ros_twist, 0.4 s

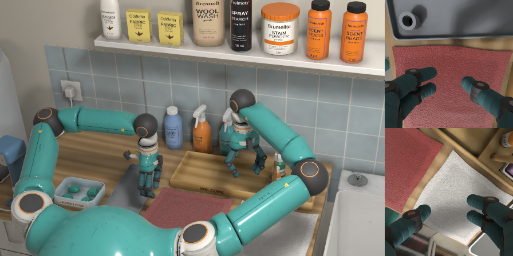R 475 -246 186, -1 -4 -100, 59 -80 3, 46, tips 0 -32 145, 12 31 147, -12 31 147. L 418 38 103, 0 0 -100, 100 -5 0, 31, tips 0 25 146, 12 -23 146, -12 -24 147. Base. Camera -925 -591 1258, 79 29 -54, 31 -95 -5

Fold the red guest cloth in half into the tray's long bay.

right_twist: {linear: {x: -0.062, y: 0.098, z: -0.079}, angular: {x: 0.05, y: 0.02, z: 0.95}}
right_gripper: {position: 0.046}
right_thumb: {thumb_x: 0.000, thumb_y: 0.000, thumb_z: 0.000}
right_index: {index_x: 0.000, index_y: 0.000, index_z: 0.000}
right_middle: {middle_x: 0.000, middle_y: 0.000, middle_z: 0.000}
left_twist: {linear: {x: -0.001, y: -0.013, z: -0.009}, angular: {x: -0.01, y: 0.01, z: 0.05}}
left_gripper: {position: 0.032}
left_thumb: {thumb_x: 0.000, thumb_y: 0.000, thumb_z: 0.000}
left_index: {index_x: 0.000, index_y: 0.000, index_z: 0.000}
left_middle: {middle_x: 0.000, middle_y: 0.000, middle_z: 0.000}
cmd_vel: {linear: {x: 0.000, y: 0.000}, angular: {z: 0.000}}
